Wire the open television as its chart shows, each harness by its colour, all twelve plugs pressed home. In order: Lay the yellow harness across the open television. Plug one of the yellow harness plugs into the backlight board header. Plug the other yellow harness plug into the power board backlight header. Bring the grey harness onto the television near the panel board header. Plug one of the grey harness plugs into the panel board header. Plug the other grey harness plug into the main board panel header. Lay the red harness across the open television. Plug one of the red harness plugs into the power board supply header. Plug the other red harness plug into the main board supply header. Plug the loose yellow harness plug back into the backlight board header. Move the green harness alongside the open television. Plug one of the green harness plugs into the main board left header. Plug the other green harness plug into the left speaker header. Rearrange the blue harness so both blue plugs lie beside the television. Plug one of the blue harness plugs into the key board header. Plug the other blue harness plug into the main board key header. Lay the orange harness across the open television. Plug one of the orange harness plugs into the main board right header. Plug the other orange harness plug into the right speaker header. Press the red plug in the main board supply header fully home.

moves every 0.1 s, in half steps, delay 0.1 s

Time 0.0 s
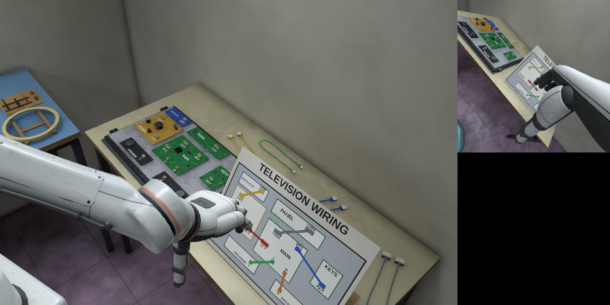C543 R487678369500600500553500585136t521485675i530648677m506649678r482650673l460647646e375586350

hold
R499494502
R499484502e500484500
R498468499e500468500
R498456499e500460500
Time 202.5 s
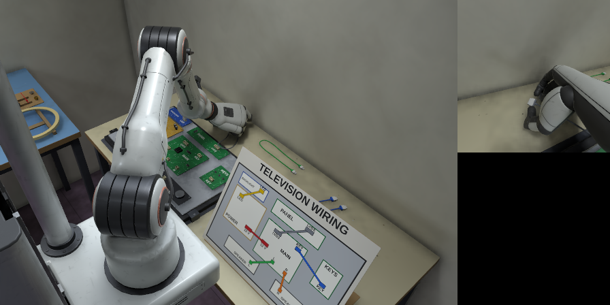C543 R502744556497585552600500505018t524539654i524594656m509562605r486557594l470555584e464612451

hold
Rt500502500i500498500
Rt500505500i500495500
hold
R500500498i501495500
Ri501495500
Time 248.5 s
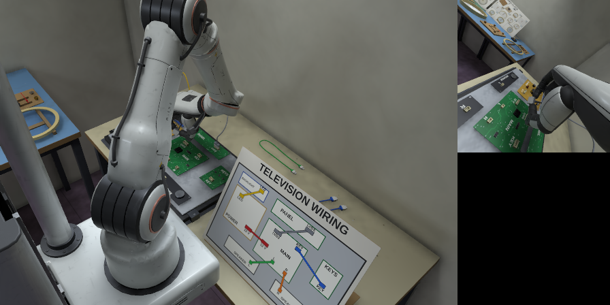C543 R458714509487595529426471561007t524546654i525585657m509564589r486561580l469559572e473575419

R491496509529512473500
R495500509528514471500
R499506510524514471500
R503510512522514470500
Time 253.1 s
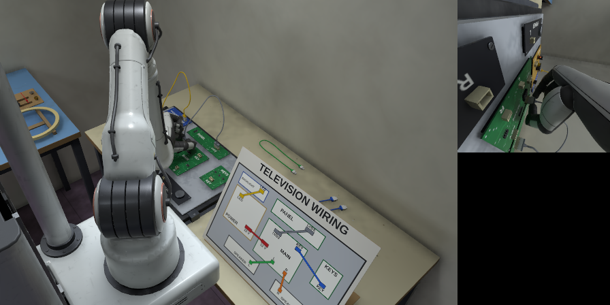C543 R464731519563552558435494576007t523546654i525584657m509564589r486562579l469560572e450593441

hold
hold
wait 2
R500500498500502504500
R502498498499502508500
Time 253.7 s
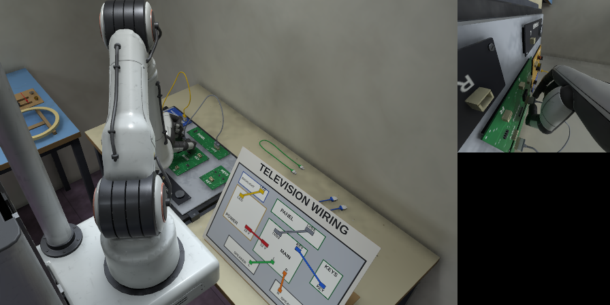C543 R464731519562553558435493576007t523546654i525584657m509564589r486562579l469560572e450593441

R502496498501500508500
R502496498501500508500
R500496498t503515495i503485493
R500496498500500502500t503511497i502489495
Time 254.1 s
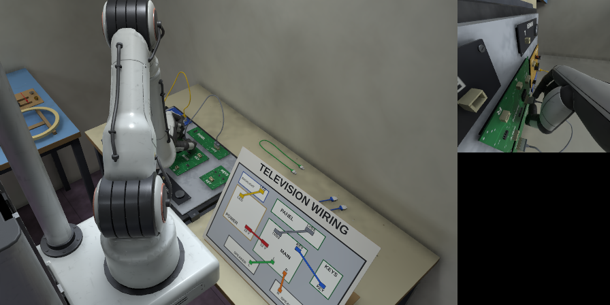C543 R465730519560556558436490576007t524546654i525584657m509564589r486562579l469560572e451592440

Rt502507498i501492497m500500499
Ri501492496
Rm499500500
Rm500500501
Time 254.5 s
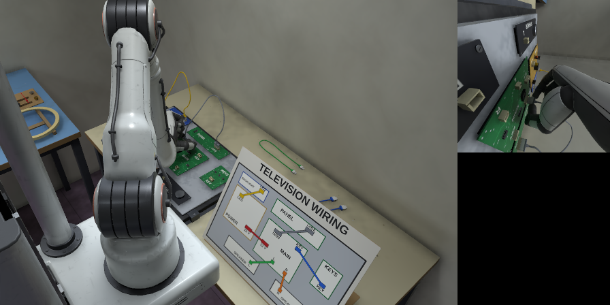C543 R464730519559556558436490576008t524545655i525585657m509564588r486562579l469560572e451591440

R500500500496500500500
R500502498494500501500
R500502498
R500504498t502510496i502491495
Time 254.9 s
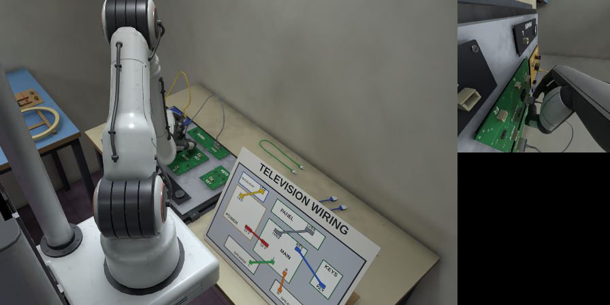C543 R464731519559558556436492576008t524545655i525584657m509564589r486562579l469560572e452590439

Rt502512496i502489495
R500504496t502513495i502488494
Rt503515494i503486493
Rt503516493i503485492
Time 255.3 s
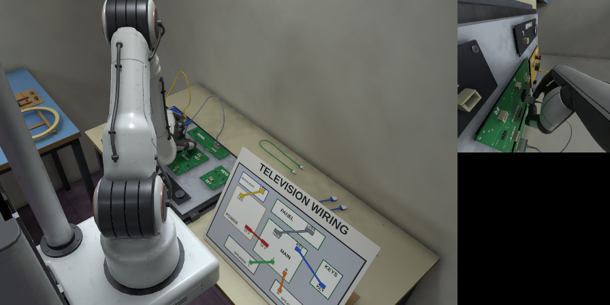C543 R464731519559558556436492576008t524545654i525584656m509564589r486562579l469560572e452591439

Rt503517493i503484492
hold
hold
hold
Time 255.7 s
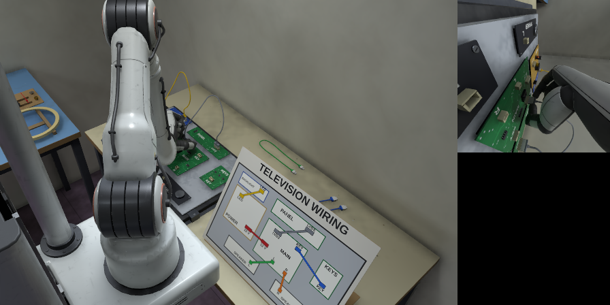C543 R464731519559558556436492576007t524546654i525584656m509564589r486562579l469560572e452591439

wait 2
R502504498t504522491i504479489
Rt505523490i505478488
R502506496502500502500
R502508496504500502500
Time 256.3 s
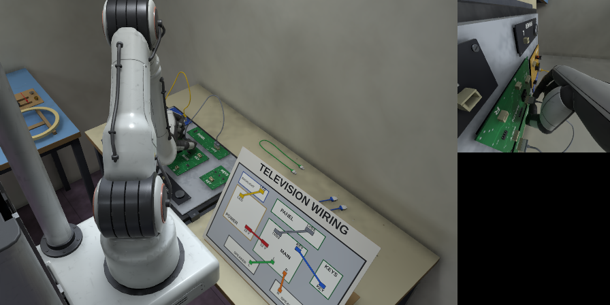C543 R465731519559558556436491576007t524546654i525584656m509564589r486562579l469560572e452591439

hold
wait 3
R502508496500500500500t505526488i505475486
R502512496502500502500t505527487i505475485
R503516494504500502500t506527487
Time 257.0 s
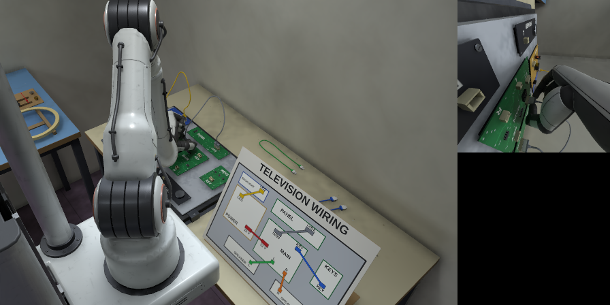C543 R465731519558558557436489576007t523546654i525584656m509564589r486562579l469560572e452592440

R503518494504500502500i505474485
R505520494502500502500t506526488
R505520494502500502500
R504518496
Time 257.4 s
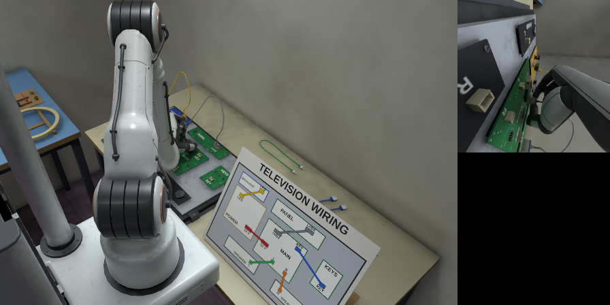C543 R465733519556558559436485575006t521547652i525584656m509564589r486562579l469560572e453594442

hold
hold
Rt507524490i505475485
R500508496t504512496i503487494
